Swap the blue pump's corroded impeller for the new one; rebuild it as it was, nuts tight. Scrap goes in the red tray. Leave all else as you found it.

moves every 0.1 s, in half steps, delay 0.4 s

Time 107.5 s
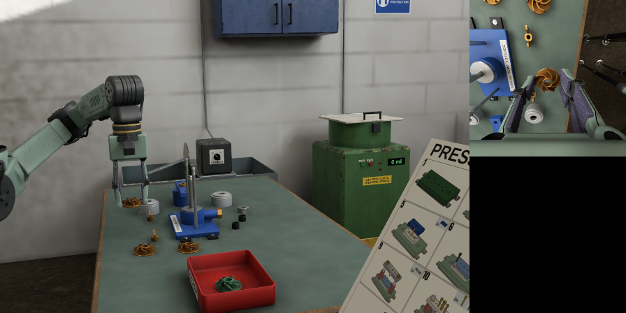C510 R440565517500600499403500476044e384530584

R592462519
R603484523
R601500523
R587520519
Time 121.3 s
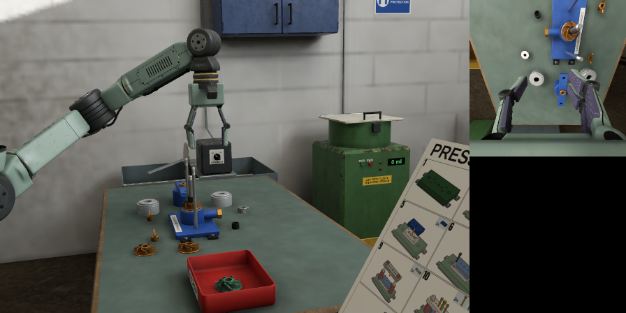C510 R485545556500600499403500476074e406525570

R504608514
R501588502
R500564500e488520516
R500534500e491504506
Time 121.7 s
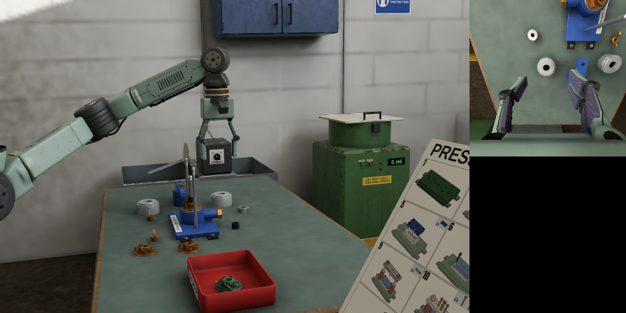C510 R490561569500600500403500476074e406533574

Re494496502
hold
hold
R500526500
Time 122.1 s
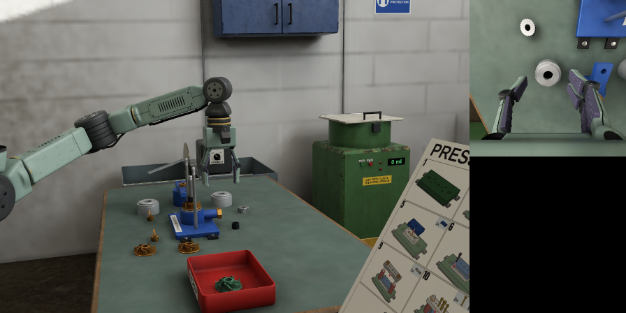C510 R490575569500600500403500476074e403538578

R500550500
R500556500
R500538500
R498522501
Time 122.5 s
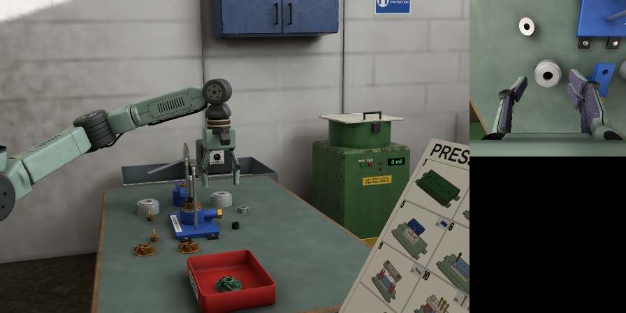C510 R490577569500600500403500476074e403539578

hold
R500500500
R500498500500500500460
R500500500500500500460
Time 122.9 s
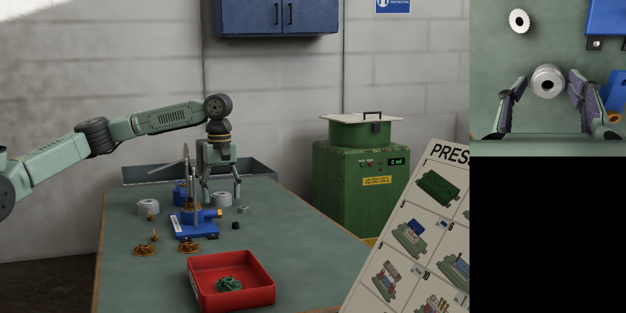C510 R490586569500600500403500476074e402543580

R500500500500500500460
R500500500500500500460
R500500500500500500460
R500500500500500500490
R500500500500500500490
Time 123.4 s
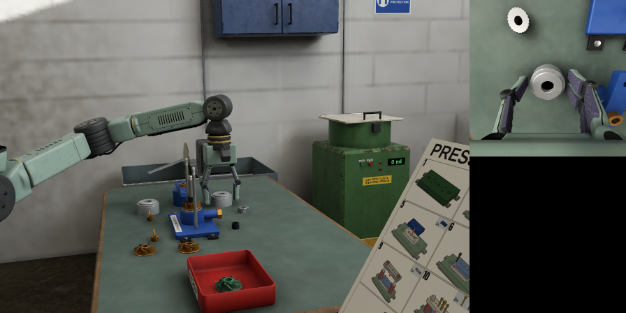C510 R490586569500600500403500476065e402543580

R500500500500500500490
hold
hold
hold
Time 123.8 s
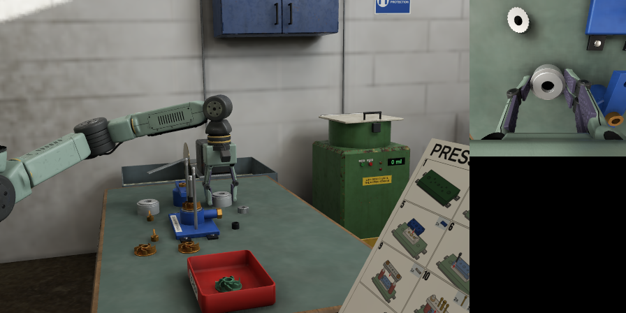C510 R490586569500600500403500476057e402543580

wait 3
R500472500
R500442500
R502412499
R499396498
R499392496
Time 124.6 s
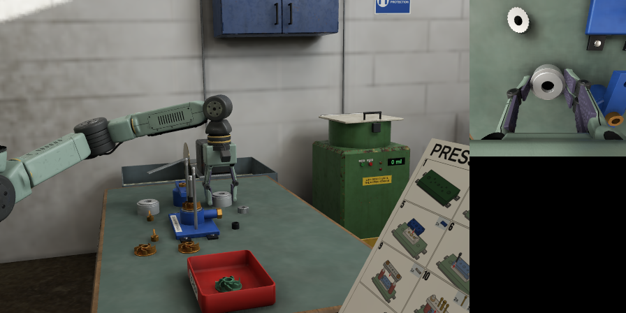C510 R490584569500600500403500476057e402542580

R498392492
R492400477
R485412456
R476436430
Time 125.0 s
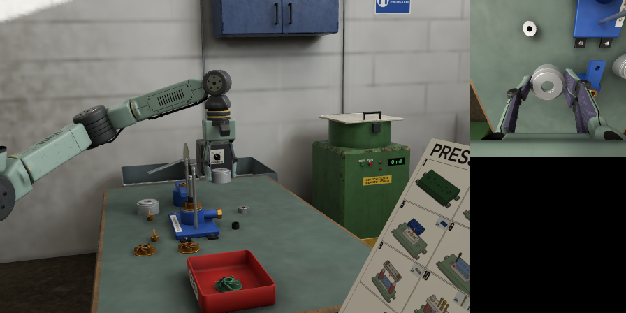C510 R490563569500600500403500476057e404532575

R468460409
R464484402
R462496400
R463500398
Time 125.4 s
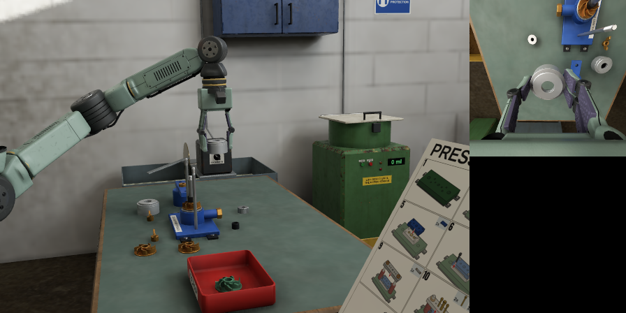C510 R487545560500600500403500476057e405523569

R464502402
R469520413
R477540434
R487558464
